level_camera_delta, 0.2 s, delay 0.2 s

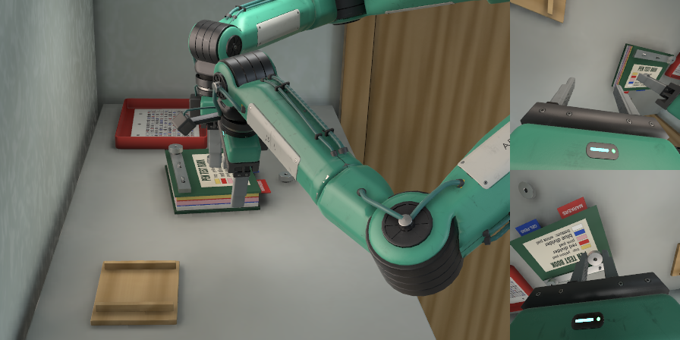R -56 573 1411, 1 100 0, 1 0 -100, 27. L -20 546 1246, -7 93 37, -18 -38 91, 75. Base. Camera 668, 1 39 92, 100 -3 0

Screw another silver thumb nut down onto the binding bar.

R442512496500451501492 L500500499 B500500500
